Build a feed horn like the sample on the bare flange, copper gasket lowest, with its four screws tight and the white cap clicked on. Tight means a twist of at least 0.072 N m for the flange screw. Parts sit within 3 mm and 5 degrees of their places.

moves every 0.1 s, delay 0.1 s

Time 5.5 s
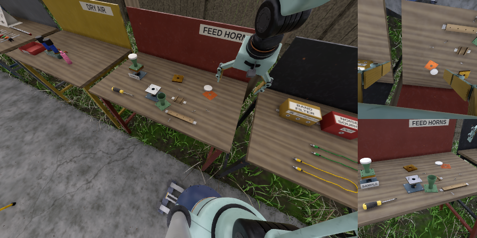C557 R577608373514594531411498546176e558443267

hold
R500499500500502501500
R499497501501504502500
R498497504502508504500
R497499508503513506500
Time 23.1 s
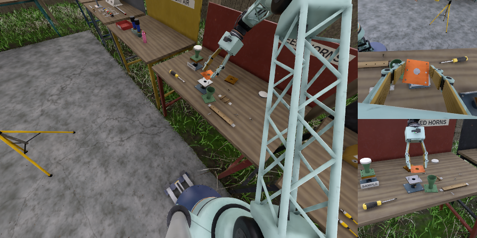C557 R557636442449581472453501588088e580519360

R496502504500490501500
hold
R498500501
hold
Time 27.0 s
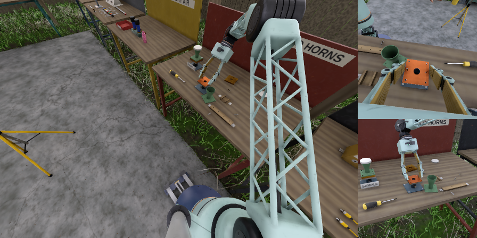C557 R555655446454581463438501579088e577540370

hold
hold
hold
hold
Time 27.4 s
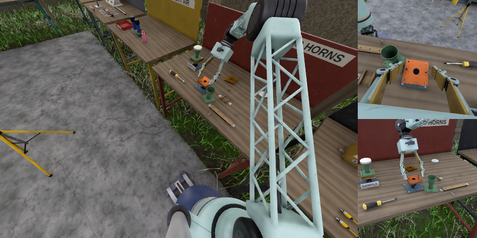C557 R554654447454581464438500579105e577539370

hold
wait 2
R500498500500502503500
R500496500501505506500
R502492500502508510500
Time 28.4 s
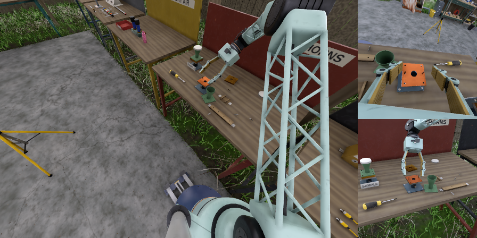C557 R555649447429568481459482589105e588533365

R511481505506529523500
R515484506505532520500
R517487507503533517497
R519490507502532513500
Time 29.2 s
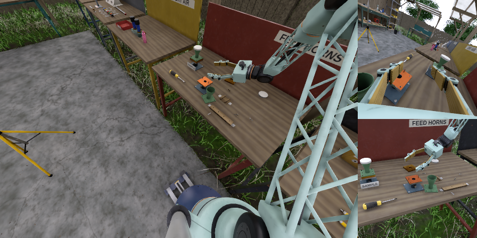C557 R569639453426530561554472579102e608512348

R521502507497527499500
R521502507496527497500
R521504508496526495500
R520505508495525494500
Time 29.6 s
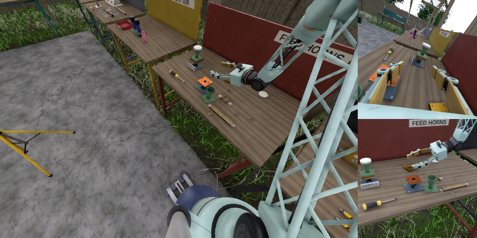C557 R578640456456533583581475553102e601503344

R520506508495524495500
R519505507494524495500
R520506508494524495500
R519506508494523495500
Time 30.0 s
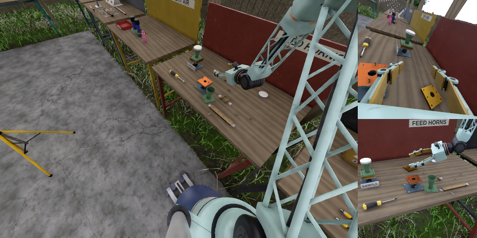C557 R587642458488542590593472525102e588497343

R520507509493523497500
R519506508493523498500
R518506507494523499500
R518507508494522501500
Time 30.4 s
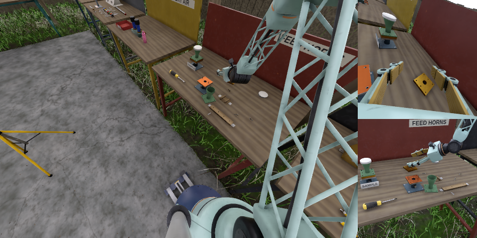C557 R597646461517550585596471498102e576495344

R518507508494522503500
R517507508495522506500
R516508508496521508500
R517508508497520509500
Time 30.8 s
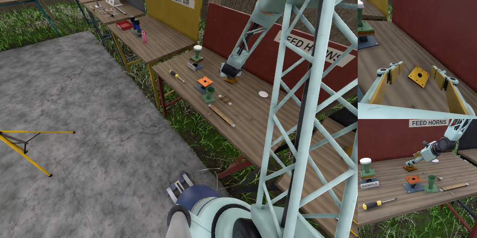C557 R605650463537558572593478471102e568496346

R517508508498519510500
R516508507498518511500
R515508506498516512500
R513506505499514511500
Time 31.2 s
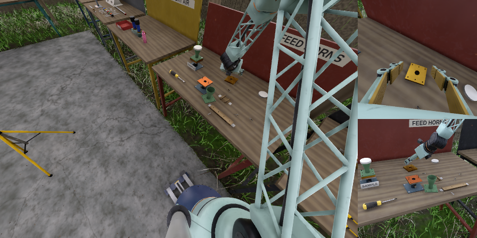C557 R612654466544568559584491447102e567499349

R510504503500510508500
R506503502501506505500
R503501501501503502500
R500501501500501501500
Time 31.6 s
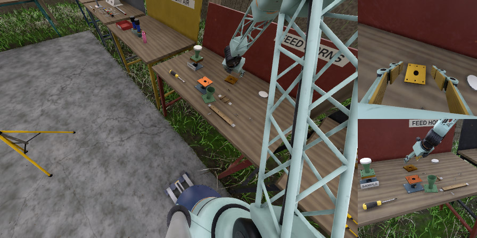C557 R616655468544572553577500436102e570501350

hold
R500500500
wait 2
R501506501
R502513502
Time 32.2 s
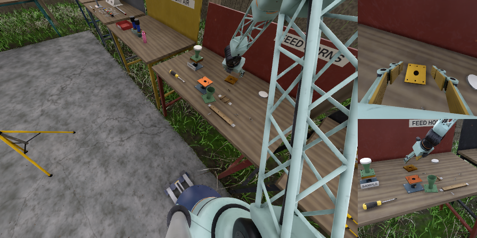C557 R616656468544573553577500436102e570502350

R503522504
R504527505
R503528504
R502524502
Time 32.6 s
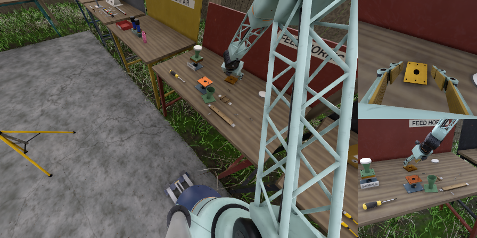C557 R617664469544573552577500436102e571508355

R500514501
R500508501
hold
R500500499500500500473
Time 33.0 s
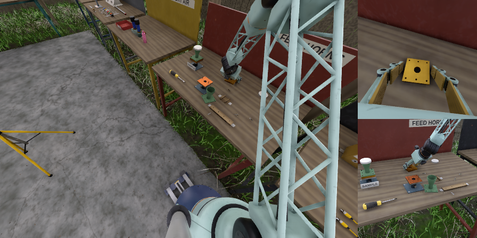C557 R618672470544573553577500436102e572513358

hold
hold
hold
hold
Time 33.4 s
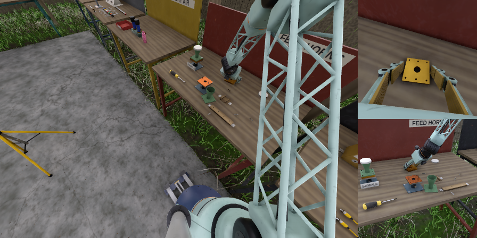C557 R618672470544573553577500436092e572513358

hold
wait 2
R498497500500498500500
R496493499500496500500
R492487497501492500500
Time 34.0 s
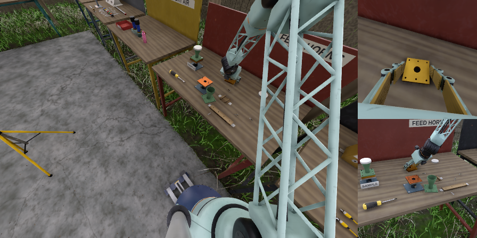C557 R617672469544573553577500437089e572513358

R488481495501489500500
R484480492500487500500
R481478491499486500500
R480478491499486500500
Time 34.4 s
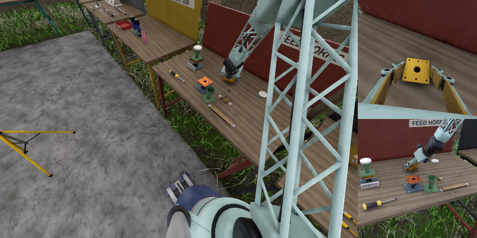C557 R612666468535572560586500449089e573506353

R480481491500486500500
R480484491500486500500
R479484492500486500500
R479484491499486500500
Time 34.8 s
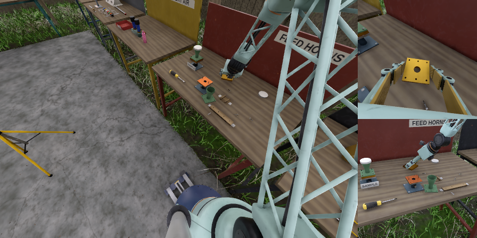C557 R603658464522572566595500469089e574497346

R480486491500486500500
R479485491500486501500
R478486491500486501500
R477486491500486500500
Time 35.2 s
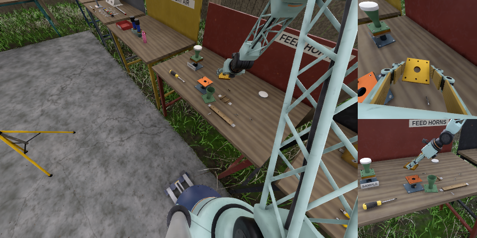C557 R594653460508573568599500489089e576491341

R476485491501485500500
R476486490500484500500
R474485488500483501500
R472485488501483501500
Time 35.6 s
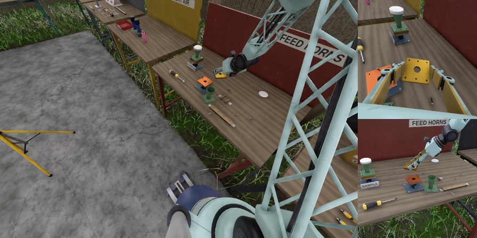C557 R584648456493573568599499511089e577487336

R471485488501482500500
R468483487501480500500
R467482487500479501500
R469485487500481501500
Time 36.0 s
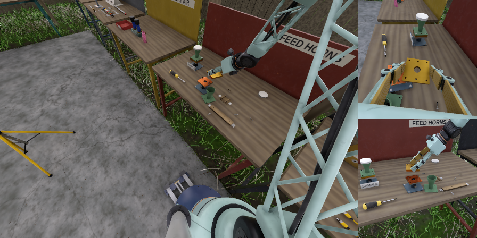C557 R571642450475573564593499538089e578483332

R474488489500484501500
R481489492501488501500
R488492495501492501500
hold
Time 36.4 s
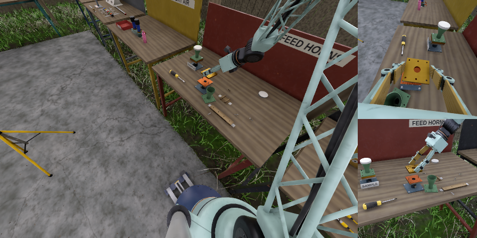C557 R559638446460573555581500559089e578481330

hold
R500497500
hold
hold
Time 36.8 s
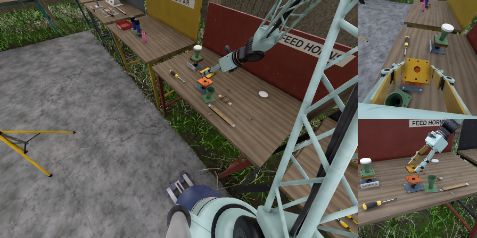C557 R558637445458573554579500561089e578481330

R499502499
R497508498
R496516498
R496521497500499500500
R497519498
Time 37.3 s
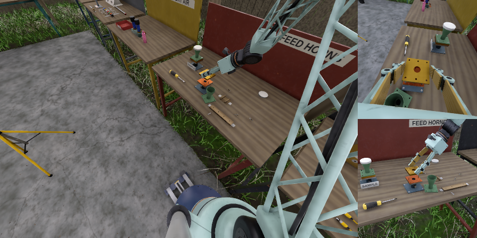C557 R557641445458573555579500561089e578483333

R498512498
R500504498
hold
hold
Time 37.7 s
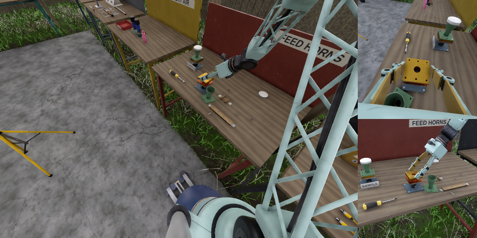C557 R556648444458573554579500562089e578487336

hold
R500499499
R500501499
R500502500
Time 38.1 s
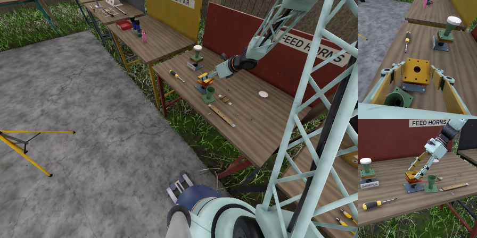C557 R556648444458573554579500562089e578487336

R500503500
R500503499
R500504500
R500505500
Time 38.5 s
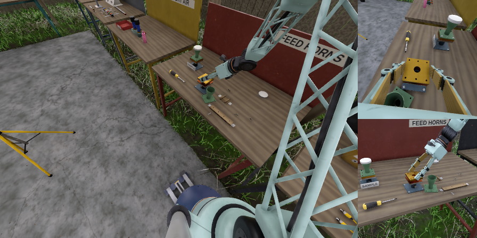C557 R556650444458573554579500562089e578488337

R500504500
R500504500
R500504499
R500504499
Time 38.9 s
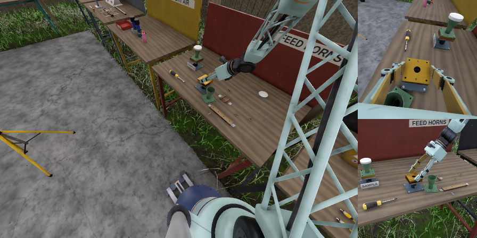C557 R556652444458573554579500562089e579490339

R500504500
R500504500
R500498499
hold
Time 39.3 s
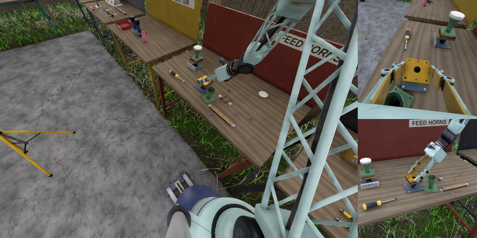C557 R556654445458573554579500562089e579491340

hold
hold
hold
hold
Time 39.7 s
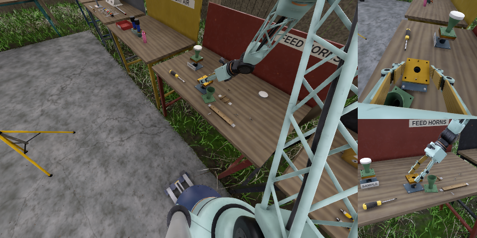C557 R556654444458573554579500562089e579491340

R500499500500500500516
hold
hold
hold
hold
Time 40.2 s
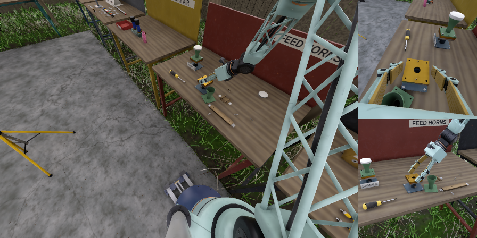C557 R556653445458573554579500562105e579490340

hold
hold
R500498499
R501496498500501500500
R502493493500503500500
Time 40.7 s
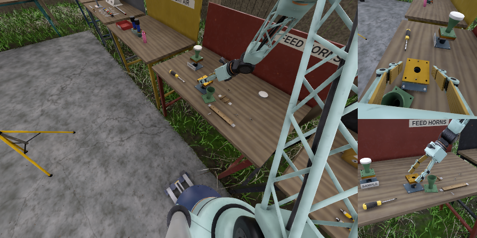C557 R556653444458573554579500562105e579490339

R503490487499504499478
R504486478499506499500
R506484470498508499500
R508483461496511498500
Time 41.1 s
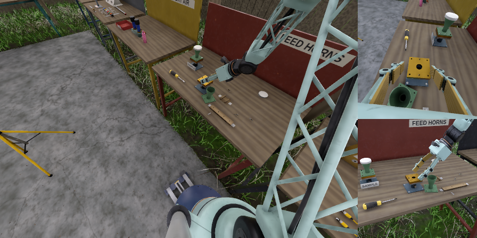C557 R557648437463573557583500555088e577484334

R508483455495512498500
R508485452495511498500
R509489454494511498500
R507492461494509498500
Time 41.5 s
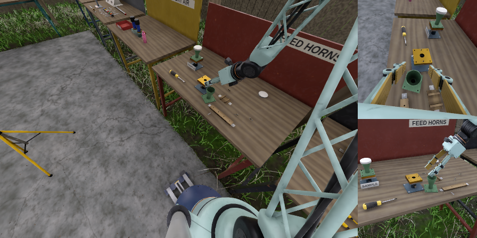C557 R561641417475577559592500539083e573471320

R505495469495507498500
R503498479496504499500
R501499486497502499500
R501500494
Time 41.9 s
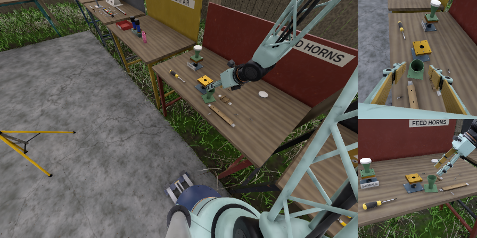C557 R564638406482580557595500530083e570464310

hold
R500501500499500500500
hold
hold
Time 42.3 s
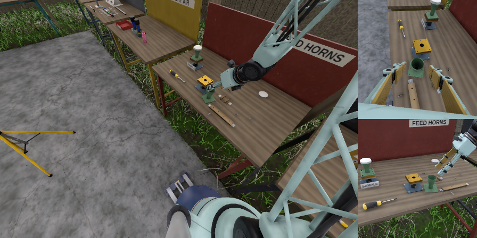C557 R564639404482581556595500530083e570463309

hold
R499504505501497500500
R499510510502494501500
R498520516503489502500
R498525518505485503500
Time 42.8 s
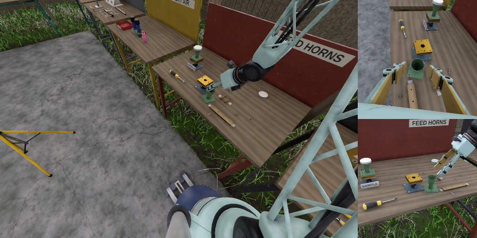C557 R564641406480580556594500534083e571465312

R499528514505487503500
R499524508504490502500
R499515503
R500508501
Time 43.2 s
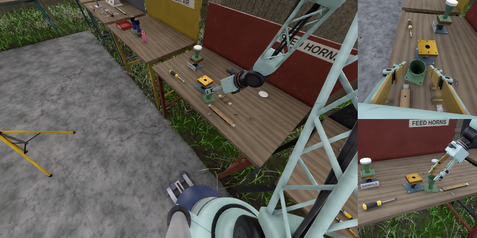C557 R563652412467576555586500551083e580477325

R500502500
R500501500500500500466
hold
hold
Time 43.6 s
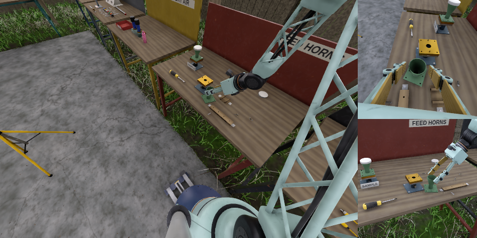C557 R563654413466576556585500552083e581479327

hold
hold
hold
hold
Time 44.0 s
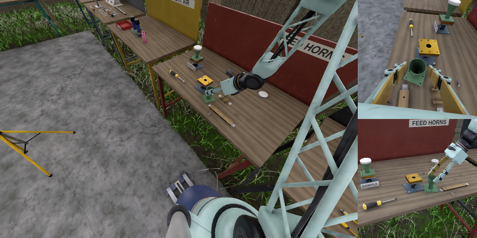C557 R563654413466576556585500552070e581479327

hold
hold
hold
R497497499500502500500
R492494498500504500500
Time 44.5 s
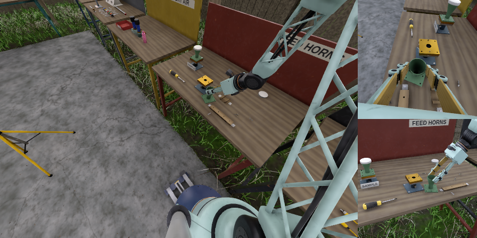C557 R562654413466576556586500552062e581479327

R485490498501506500500
R480488497500509500500
R472485496500512500500
R467484495500514500500
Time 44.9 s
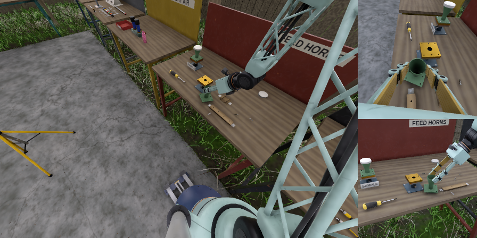C557 R555650412473576559591500542062e574475324

R466484496500514499500
R467485497500513500500
R469486499500512500500
R471486500500512501500
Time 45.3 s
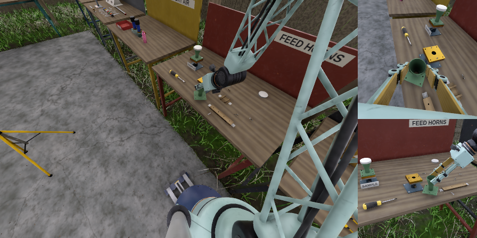C557 R541643410486576564598499521062e555468318

R472486501500512501500
R476486504500511500500
R479486507500511500500
R485485510501511500500
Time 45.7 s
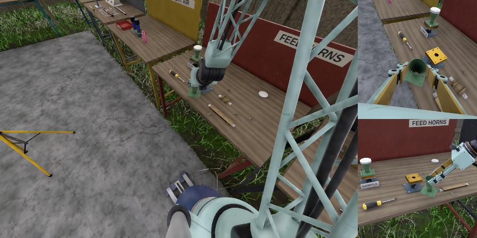C557 R530637411498576565600499504062e540464311

R490485512501510500500
R495485514501510500500
R501486517501511500500
R508486519501512500500
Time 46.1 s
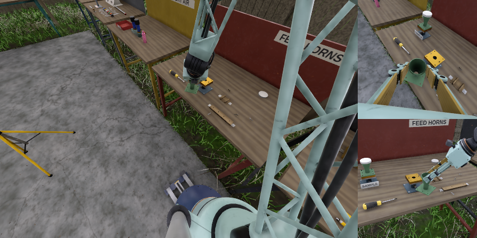C557 R525631417508576565599500488062e533463308

R514487521501512500500
R520487523501513500500
R525488524501515500500
R530489525501516500500
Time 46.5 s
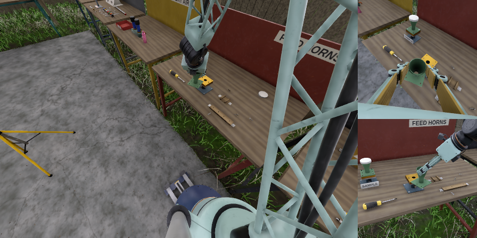C557 R532625426520576561595500469062e532463308

R535488526502517499500
R535490525502517499500
R531493520501514499500
R523494514501511499500
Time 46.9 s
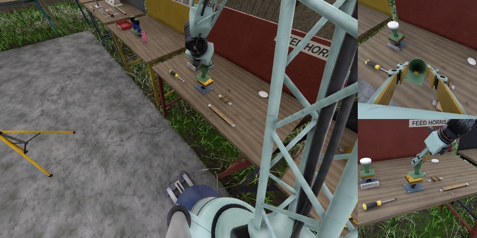C557 R546621437534577554585500447062e534467314

R516496510502507499500
R509498505502504499500
R504499502
hold
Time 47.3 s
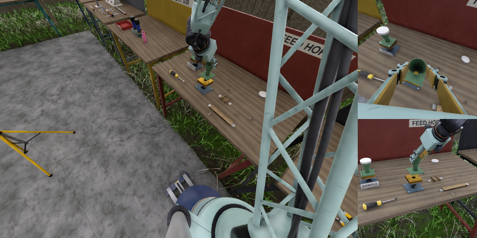C557 R553620441539576552579501439062e535469318

hold
hold
R499504501
R498509503
R498516504
